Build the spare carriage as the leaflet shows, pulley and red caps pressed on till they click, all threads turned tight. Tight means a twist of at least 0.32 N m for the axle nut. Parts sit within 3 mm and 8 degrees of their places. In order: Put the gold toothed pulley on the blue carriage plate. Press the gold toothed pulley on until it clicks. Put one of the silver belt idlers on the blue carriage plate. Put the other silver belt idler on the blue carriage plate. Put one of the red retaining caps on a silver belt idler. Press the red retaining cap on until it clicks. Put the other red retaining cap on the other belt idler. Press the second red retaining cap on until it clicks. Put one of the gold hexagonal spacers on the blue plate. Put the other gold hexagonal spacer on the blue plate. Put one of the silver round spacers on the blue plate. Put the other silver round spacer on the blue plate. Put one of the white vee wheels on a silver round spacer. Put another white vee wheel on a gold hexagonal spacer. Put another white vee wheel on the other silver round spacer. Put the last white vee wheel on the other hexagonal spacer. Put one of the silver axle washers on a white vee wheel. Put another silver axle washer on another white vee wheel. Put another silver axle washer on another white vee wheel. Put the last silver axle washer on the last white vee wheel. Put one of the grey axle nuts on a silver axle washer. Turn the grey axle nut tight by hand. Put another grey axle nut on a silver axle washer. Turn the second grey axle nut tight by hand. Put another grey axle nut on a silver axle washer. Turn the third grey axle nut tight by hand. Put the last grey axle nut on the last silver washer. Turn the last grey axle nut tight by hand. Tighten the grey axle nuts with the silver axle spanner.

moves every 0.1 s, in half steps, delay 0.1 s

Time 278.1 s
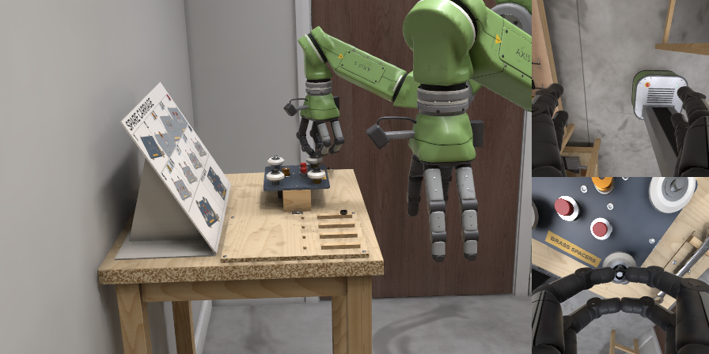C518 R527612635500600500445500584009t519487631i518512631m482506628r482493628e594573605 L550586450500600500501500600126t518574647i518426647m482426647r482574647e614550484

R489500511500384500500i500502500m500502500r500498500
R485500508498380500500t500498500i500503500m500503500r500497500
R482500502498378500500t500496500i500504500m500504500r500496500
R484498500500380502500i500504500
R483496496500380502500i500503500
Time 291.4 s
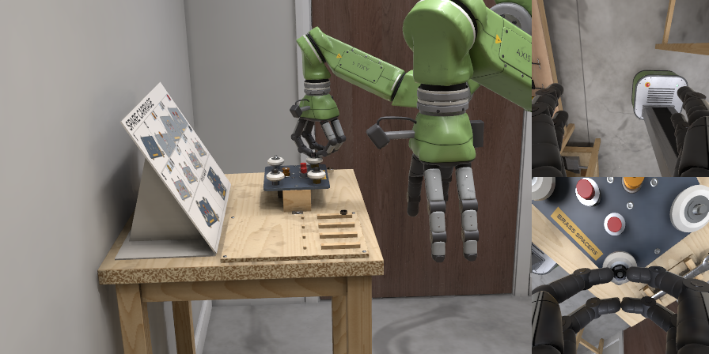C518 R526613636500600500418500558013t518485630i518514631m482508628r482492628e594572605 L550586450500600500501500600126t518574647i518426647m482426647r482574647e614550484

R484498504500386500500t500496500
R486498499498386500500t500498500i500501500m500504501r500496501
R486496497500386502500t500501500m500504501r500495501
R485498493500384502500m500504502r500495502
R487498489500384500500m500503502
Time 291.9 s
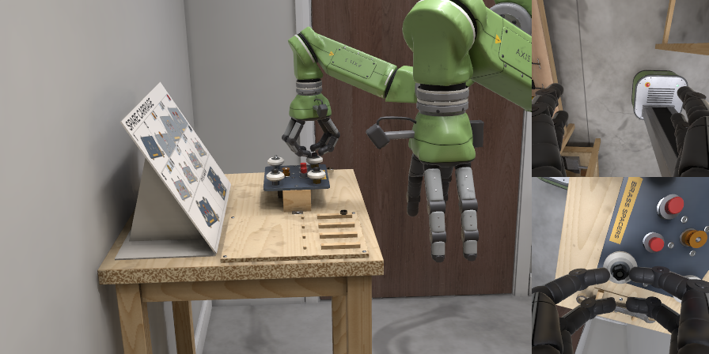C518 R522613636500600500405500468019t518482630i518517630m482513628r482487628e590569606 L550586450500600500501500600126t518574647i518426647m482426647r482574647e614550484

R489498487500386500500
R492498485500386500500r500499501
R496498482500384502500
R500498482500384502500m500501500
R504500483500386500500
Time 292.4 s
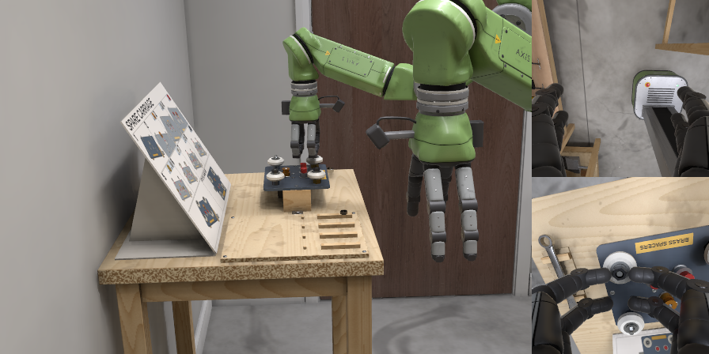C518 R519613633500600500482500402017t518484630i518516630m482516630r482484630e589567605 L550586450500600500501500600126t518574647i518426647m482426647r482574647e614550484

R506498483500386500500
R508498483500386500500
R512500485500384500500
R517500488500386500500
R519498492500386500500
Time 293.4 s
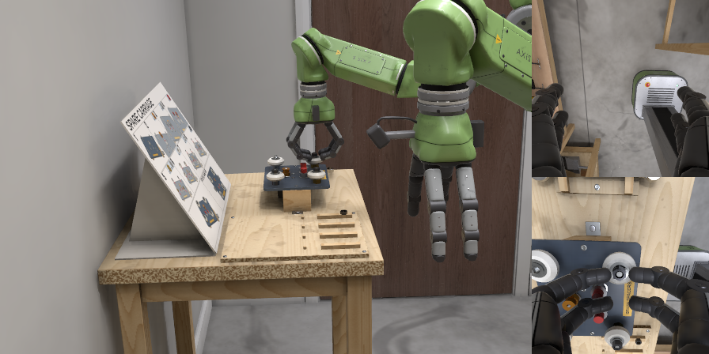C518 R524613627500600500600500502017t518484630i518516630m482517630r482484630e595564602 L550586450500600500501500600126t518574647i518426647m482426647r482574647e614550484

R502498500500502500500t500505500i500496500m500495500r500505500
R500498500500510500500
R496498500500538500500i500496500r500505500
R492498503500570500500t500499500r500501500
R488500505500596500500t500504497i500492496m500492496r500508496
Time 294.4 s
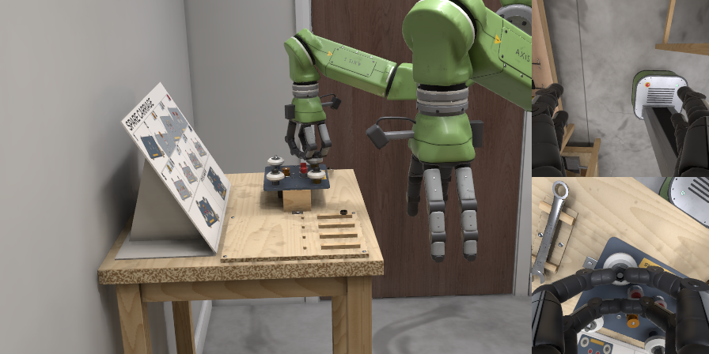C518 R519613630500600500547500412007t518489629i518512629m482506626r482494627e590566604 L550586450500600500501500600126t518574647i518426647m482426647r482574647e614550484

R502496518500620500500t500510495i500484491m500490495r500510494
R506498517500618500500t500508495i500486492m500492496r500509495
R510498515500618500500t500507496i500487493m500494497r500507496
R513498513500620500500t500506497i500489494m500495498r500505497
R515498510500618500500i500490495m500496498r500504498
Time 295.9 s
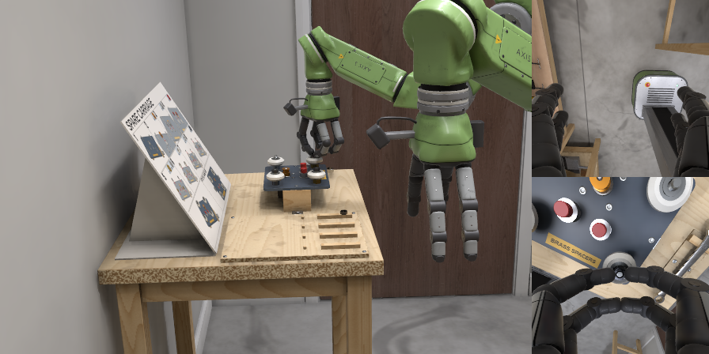C518 R527612634500600500451500587009t518488631i518512631m482506628r482494628e594573605 L550586450500600500501500600126t518574647i518426647m482426647r482574647e614550484

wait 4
R502502500
hold
hold
R502500500500502500500t500504498i500493496
Rt500501500i500498499m500499500r500501500
Rt500499500i500501500m500501500r500499500
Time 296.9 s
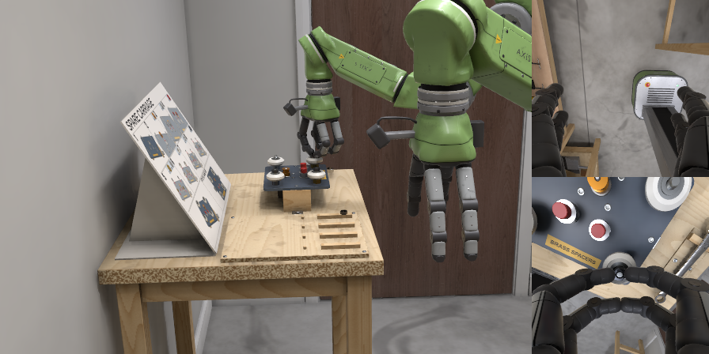C518 R527613634500600500453500588009t518488631i518512631m482506628r482494628e595573605 L550586450500600500501500600126t518574647i518426647m482426647r482574647e614550484

Rt500499500
R502496500500498498500t500498500i500502500m500502500r500498500
R502488498500492500500t500497500i500502500m500503500r500497500
R501480492500468500500t500495500i500505500m500507501r500493501
R501476488500440500500t500497500i500503500m500507501r500493501
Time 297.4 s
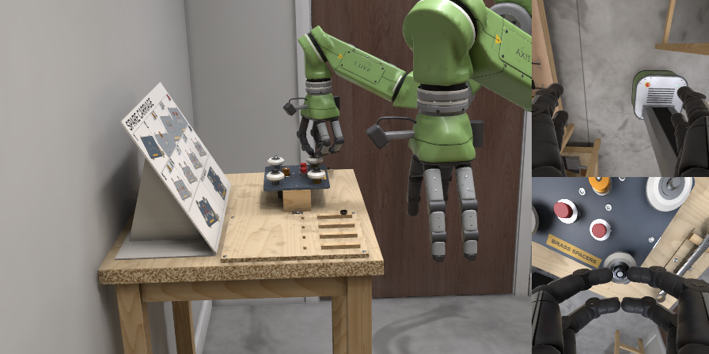C518 R527612634500600500453500588013t518485631i518514631m482508628r482492629e594573605 L550586450500600500501500600126t518574647i518426647m482426647r482574647e614550484

R498478482502412500500t500499500m500506502r500494502
R495484474502396498500m500504501r500496501
R493490469502386498500
R491496467500384500500
R490500463500382500500
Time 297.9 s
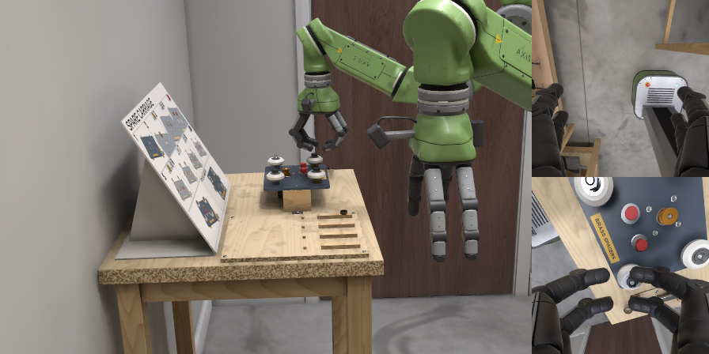C518 R526607629501600501404500527020t518482631i518518631m482516630r482484630e594570602 L550586450500600500501500600126t518574647i518426647m482426647r482574647e614550484

R492500461502384500500
R493498456502384502500
R495498452500384502500
R497498450500382502500
R499498450500384502500
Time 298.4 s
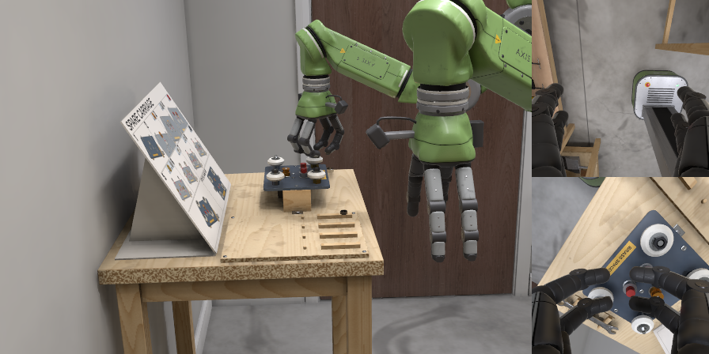C518 R524607618498600502430500428020t518482631i518518631m482517630r482483630e596569598 L550586450500600500501500600126t518574647i518426647m482426647r482574647e614550484

R503498447500384502500
R506498445500384502500
R511500447500384502500
R515502446498384502500
R519506448498384502500
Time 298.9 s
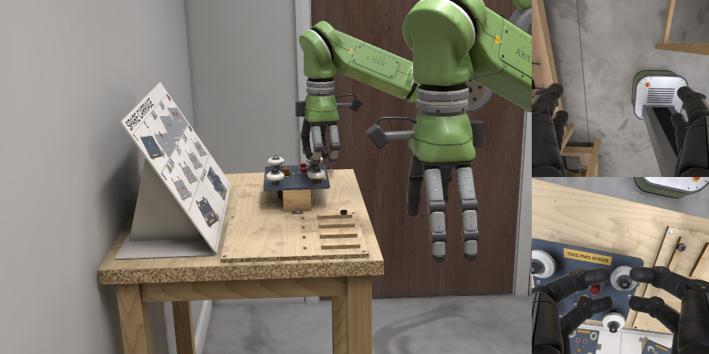C518 R524607603496600499529500404020t518482631i518518631m482517630r482483630e600568594 L550586450500600500501500600126t518574647i518426647m482426647r482574647e614550484

R521512450498384500500
R521520454498384500500
R524526457496384500500
R526530461496384500500
R527532465498384500500
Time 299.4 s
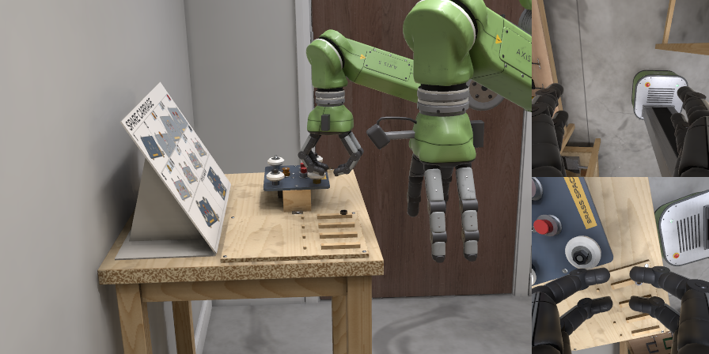C518 R530612590499600494598499479020t518482631i518518631m482517630r482483630e605566591 L550586450500600500501500600126t518574647i518426647m482426647r482574647e614550484

R525532469498384502500
R525534471496384500500
R523534473498384498500
R520530478498386500500
R516526482498398500500
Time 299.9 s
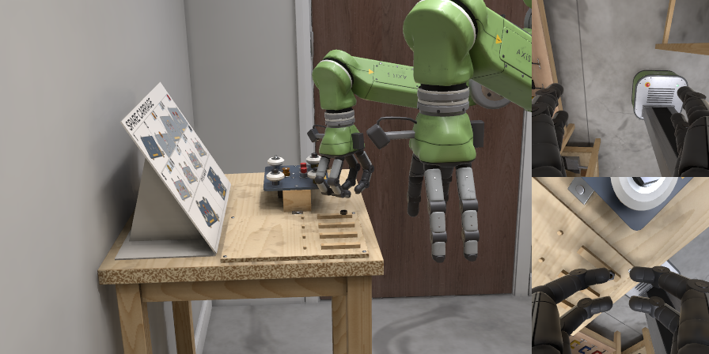C518 R536620583506600495573500568020t518482631i518518631m482517630r482483630e609565589 L550586450500600500501500600126t518574647i518426647m482426647r482574647e614550484

R511522487498414500500
R507516491500442500500
R506512495500472500500
R504506498500490500500
hold
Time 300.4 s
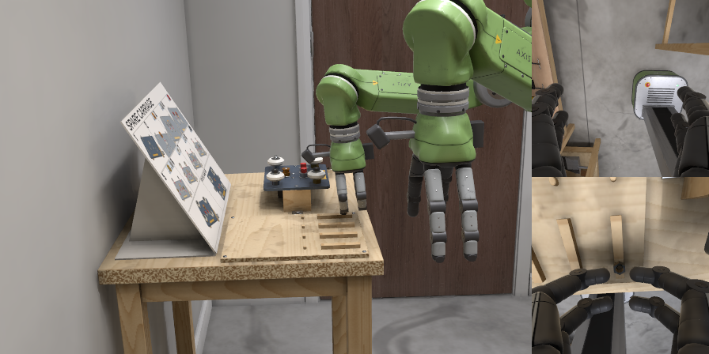C518 R539626579509600500505500600020t518482631i518518631m482517630r482483630e610565588 L550586450500600500501500600126t518574647i518426647m482426647r482574647e614550484

hold
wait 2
R502502502
R502506502
R502508502498498500500
R502510502
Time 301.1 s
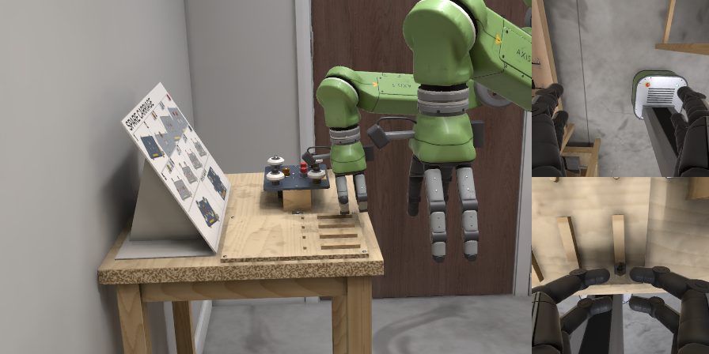C518 R539627579509600500504500600020t518482631i518518631m482517630r482483630e610565588 L550586450500600500501500600126t518574647i518426647m482426647r482574647e614550484

R500510502500500500500
R500508502
hold
hold
hold
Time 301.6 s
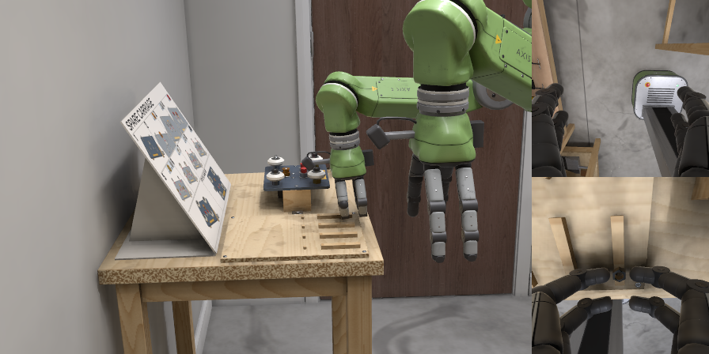C518 R539630579509600499504500600020t518482631i518518631m482517630r482483630e610566588 L550586450500600500501500600126t518574647i518426647m482426647r482574647e614550484

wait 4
Rt500506499i500494499m500496500r500505500
Rt500506499
Rt500505500m500496500
Rt500499500i500499500m500496500r500504500
Rt500501499i500496498m500497498r500503498
Rt500507495i500487492m500489493r500512493
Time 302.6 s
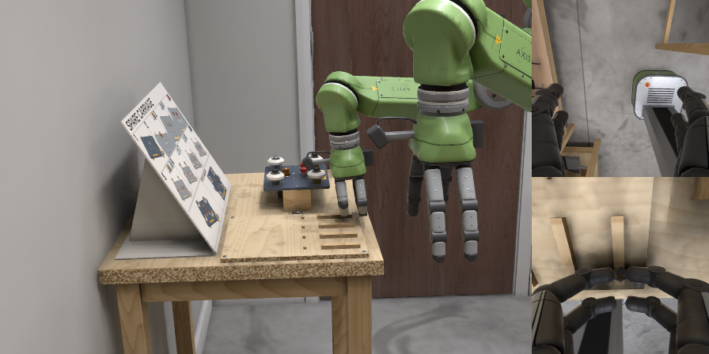C518 R539629579509600499504500600011t518487631i518514631m482513630r482488630e610566588 L550586450500600500501500600126t518574647i518426647m482426647r482574647e614550484

Rt500513491i500480486m500482487r500518487
Rt500514491i500480486m500483489r500517488
Rt501514492i500480488m500486492r500514491
Rt501513493i500481490m500487493r500513492
R500492502t501512494i500482491m500488494r500512493
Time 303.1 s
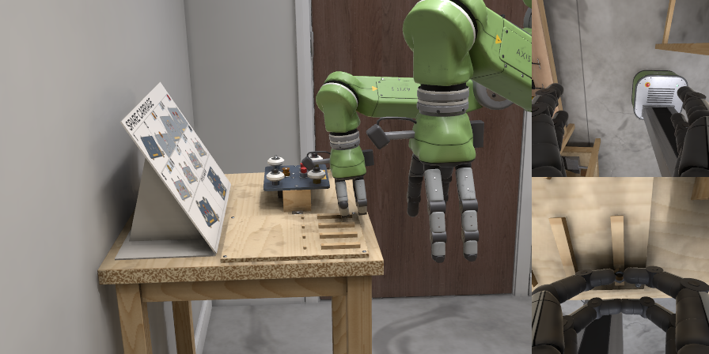C518 R539629579509600499504500600007t518488629i518511628m482506626r482495626e610566588 L550586450500600500501500600126t518574647i518426647m482426647r482574647e614550484

R499478506500502500500t500511494i500484492m500490495r500511494
R495462513500506500500t500509494i500485492m500492495r500509495
R487442526500510500500t499508495i500487493m500494497r500507496
R476430543500516500500t499507496i500489494m500495498r500505497
R464426558500524500500t500506497i500490495m500497499r500504498
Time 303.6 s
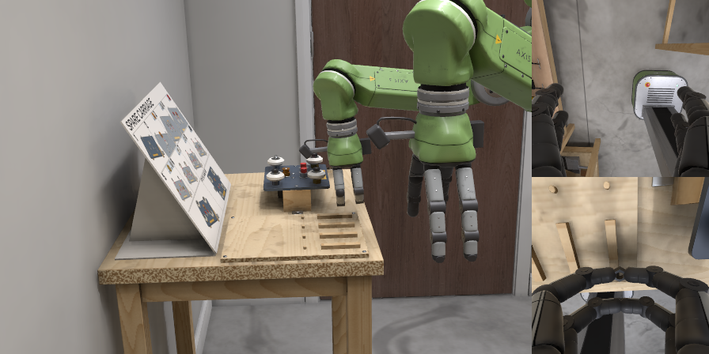C518 R537622582509600499508500600007t519488630i518511630m482506627r482495627e609563588 L550586450500600500501500600126t518574647i518426647m482426647r482574647e614550484

R455434571502532500500t500505497i500491495
R448448580502536498500i500491496m500498499r500503498e440456524 Le500502500
R447468586500536498500i500492496e437464531
R445484588500536500500t500505497m500498499e437476535
R445498588502538502500r500503498
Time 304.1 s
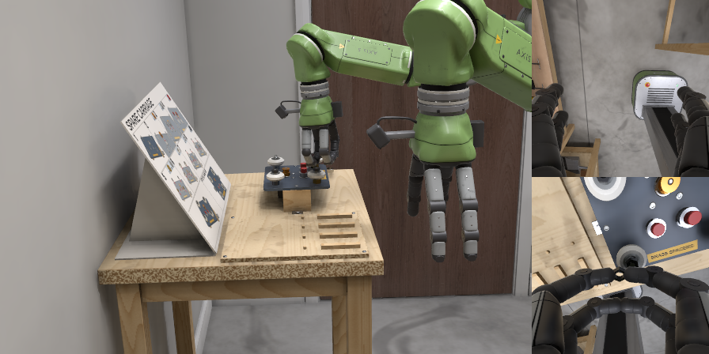C518 R524607600509600496535500594008t518488630i518511631m482506628r482494628e595553594 L550585450500600500501500600126t518574647i518426647m482426647r482574647e614550484

R445500588502538502500
R448502584502536502500
R451504575502532502500
R460506562500526502500
R470506545500520502500
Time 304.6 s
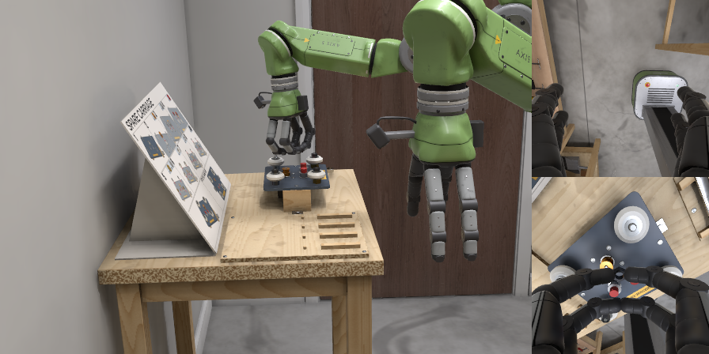C518 R511607620508600494562500579008t518487630i518511631m482507628r482494628e578549604 L550586450500600500501500600126t518574647i518426647m482426647r482574647e614550484

R481506530502514504500
R491506515
R498504504
hold
hold
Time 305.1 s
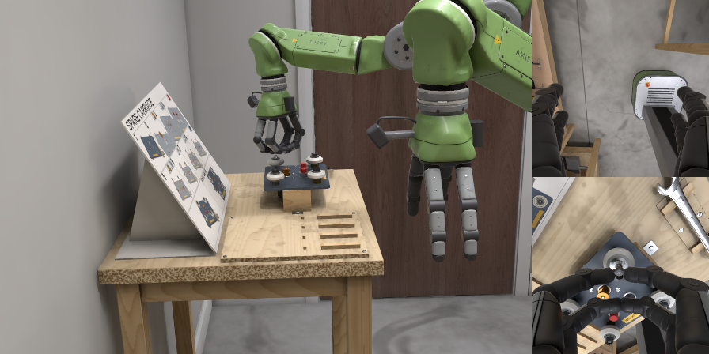C518 R504609630506600494572500570008t518487630i518511631m482507628r482494628e573547608 L550586450500600500501500600126t518574647i518426647m482426647r482574647e614550484

hold
hold
R504504500
R504508500
R504510500
R502508500
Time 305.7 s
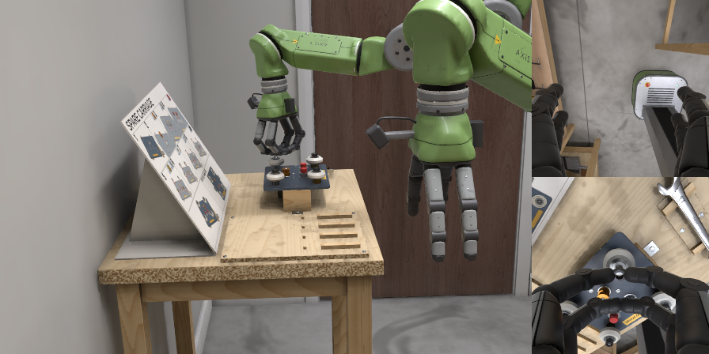C518 R504610629506600494571500570008t518487630i518511631m482507628r482494628e574548608 L550586450500600500501500600126t518574647i518426647m482426647r482574647e614550484

R502506498502502504500
R502504498507506505500
R500502496509522507500
R497500494509542507500
R493500493506572503500
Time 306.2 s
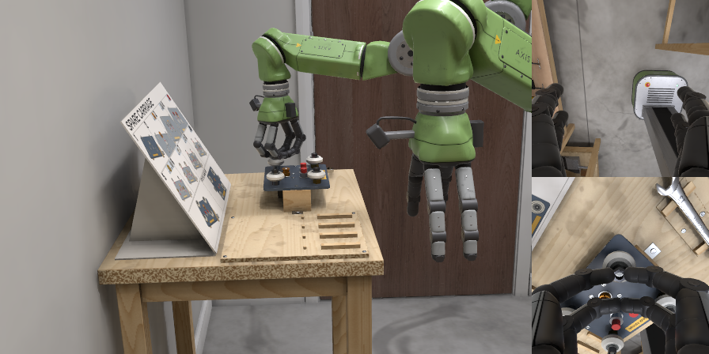C518 R504612629502600497576500565008t518487630i518511630m482507628r482494628e576551607 L550586450500600500501500600126t518574647i518426647m482426647r482574647e614550484

R487500493502600500500
R485500495500612500500
R484500500500616500500
R484500504500616500500
R486498505500614500500
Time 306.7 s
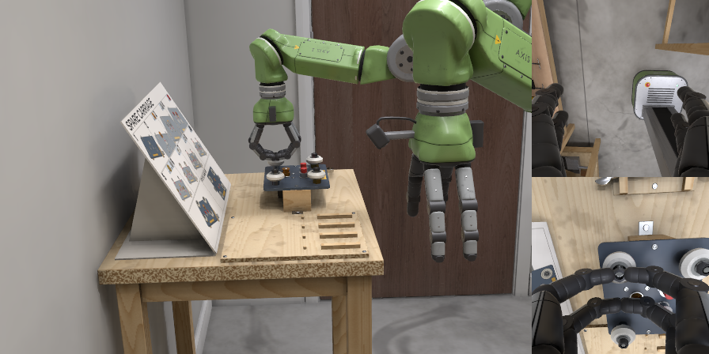C518 R500612628500600500599500484008t518487630i518511630m482507628r482494628e574553606 L550586450500600500501500600126t518574647i518426647m482426647r482574647e614550484

R489498509500616500500
R491500513500616500500
R493500515500616500500t500506497i501491496m500497498
R498498516502616500500
R502500518502616500500i501491496r500504498
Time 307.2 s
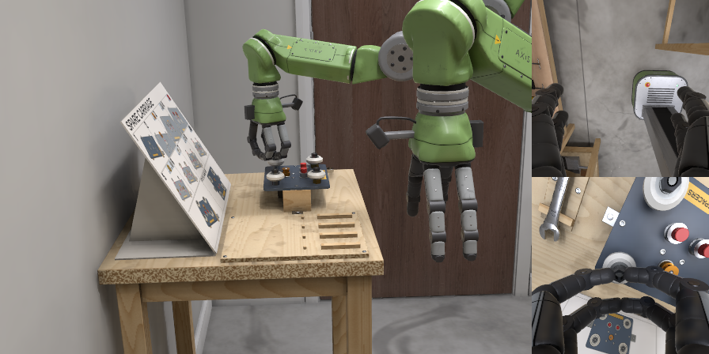C518 R497612631500600499535499406008t518487630i518511630m482507628r482494628e570552608 L550586450500600500501500600126t518574647i518426647m482426647r482574647e614550484

R504500518500616500500i501491496
R508500517500616500500
R512498515500614500500i501491496
R513500513500614500500
R517500510500616500500
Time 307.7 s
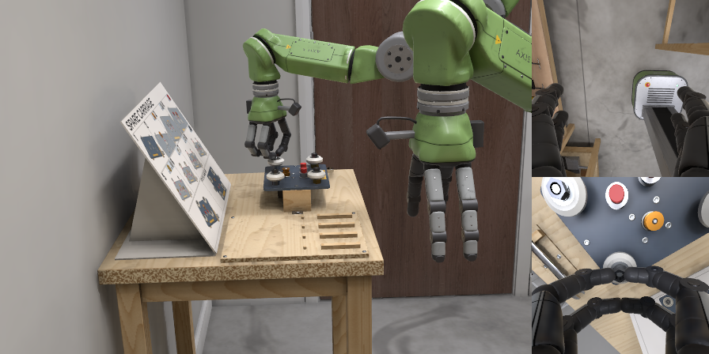C518 R497612635501600500436500423008t518487630i518511631m482507628r482494628e570553610 L550586450500600500501500600126t518574647i518426647m482426647r482574647e614550484

R519498506502616500500
R520500502502614500500
R520500500500614500500
R520500496500616500500
R519500492500616500500
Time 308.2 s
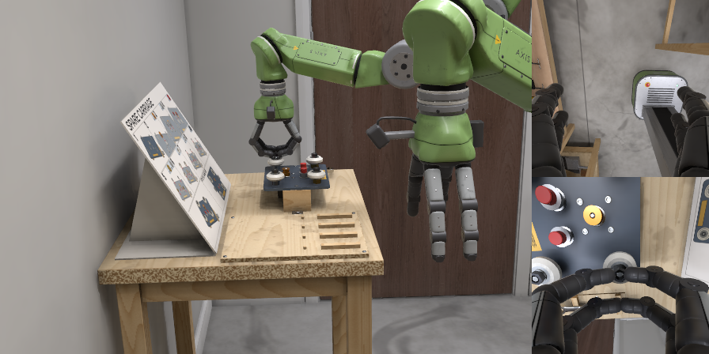C518 R501612637500600500402500517008t518488630i518512631m482507628r482494628e573557610 L550586450500600500501500600126t518574647i518426647m482426647r482574647e614550484

R515500488500608500500
R509500493500568500500
R506500497500526500500
hold
hold
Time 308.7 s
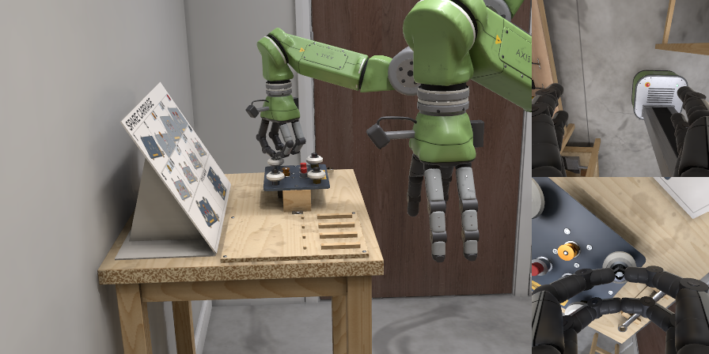C518 R504612636500600500438500579008t518488630i518511631m482507628r482494628e576561609 L550586450500600500501500600126t518574647i518426647m482426647r482574647e614550484

R502498500500494500500t500504498i501494497m500498499r500502499
R502498502500484500500t500501499i500498499m500499500r500501500
R496500504500446500500t500499500i500501500m500501500r500499500
R491498509500404500500m500501500r500499500
R487498507500384500500t500498500i500501500m500502500r500498500
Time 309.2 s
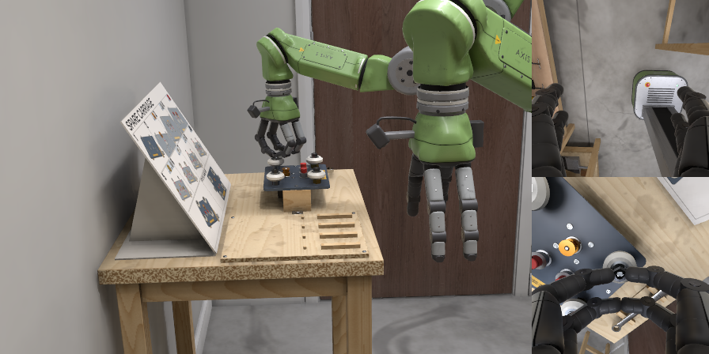C518 R504612636500600500432500573009t518487630i518512631m482507628r482494628e576560609 L550586450500600500501500600126t518574647i518426647m482426647r482574647e614550484

R484498504500380500500t500497500i500502500m500503500r500497500
R484498500500380502500t500495500i500503500m500504500r500496500
R484498498500380502500t500497500i500503499
R485496493500380500500t500499500m500503500r500497500
R487496489500380500500t500501500i500501500m500504501r500495501
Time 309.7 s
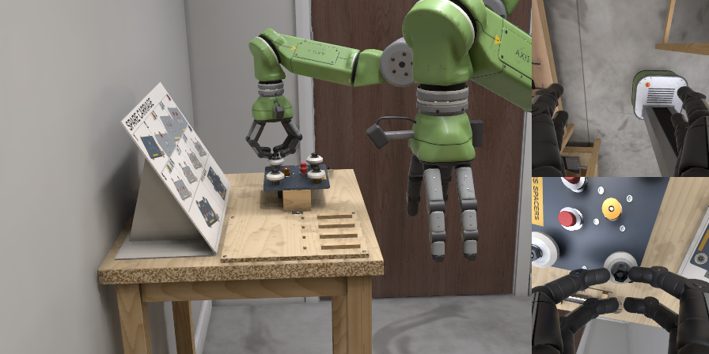C518 R499613637500600499406500466019t518482630i518516631m482511628r482490628e572555611 L550586450500600500501500600126t518574647i518426647m482426647r482574647e614550484

R490498485500380502500m500504502r500495502
R492498485500380502500
R496498482500380500500
R500496480500380500500i500499500m500501501r500499501
R506498481500380500500m500501501
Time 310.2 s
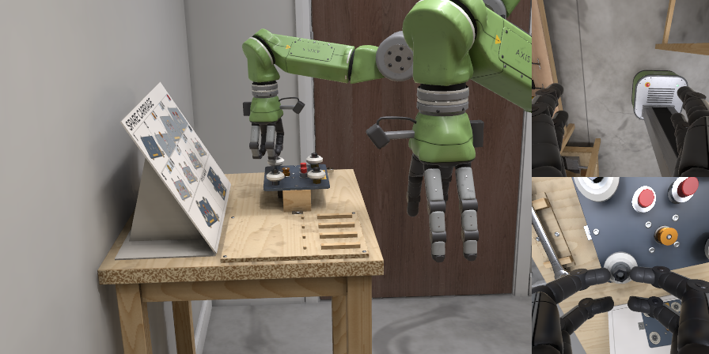C518 R496612633500600500487500401019t518483630i518518631m482516630r482484630e570553609 L550586450500600500501500600126t518574647i518426647m482426647r482574647e614550484

R508498483500380502500r500499500
R512498485500380500500
R517498486500380500500
R517498488500380500500
R519500492500380500500
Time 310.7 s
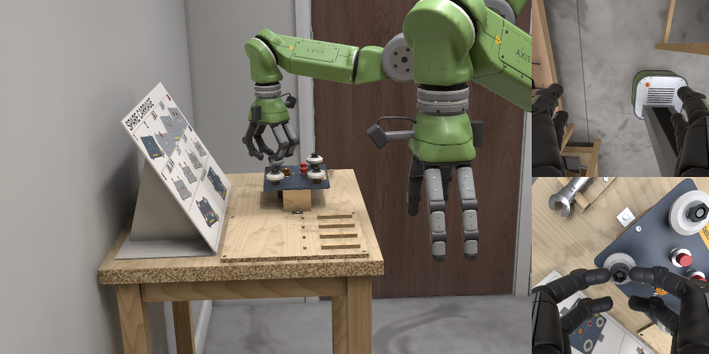C518 R498612629500600500582500443018t518483630i518517631m482516631r482483630e572553607 L550586450500600500501500600126t518574647i518426647m482426647r482574647e614550484

R520500496500380500500
R520498502498380500500
R519498506500380500500
R519498510500380500500
R517498512500378500500
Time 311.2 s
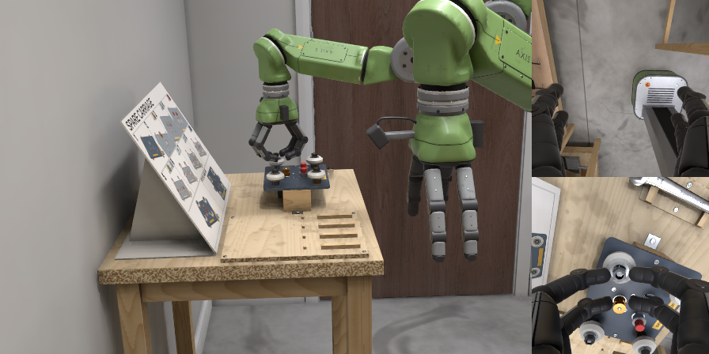C518 R503612629500600500588500547018t518483630i518517631m482516631r482483630e577553606 L550586450500600500501500600126t518574647i518426647m482426647r482574647e614550484

R511498513500388500500
R507498509500430500500
R504498504500472500500e498486502 Le498502500
hold
hold
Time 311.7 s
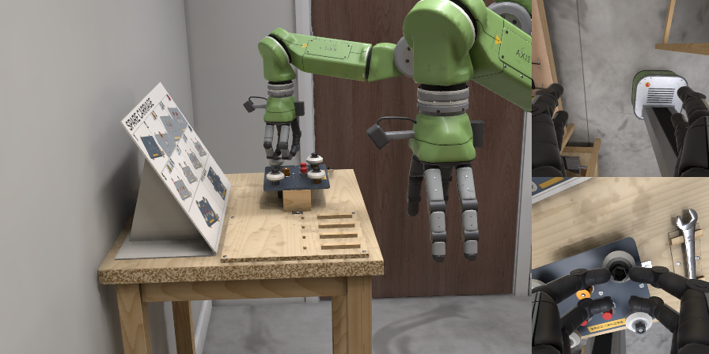C518 R505612631500600500531500595018t518483630i518517631m482516631r482483630e578551607 L550586450500600500501500600126t518574647i518426647m482426647r482574647e614550484

R502500498500504500500t500503500i500497500m500497500r500503500
R502498498500510500500t500505500i500495500m500495500r500505500
R499498494500538500500i500495500m500495500
R495498490500570500500t500504500i500495500m500495500r500505500
R493498489500594500500t500502499i500495497m500496498r500504498
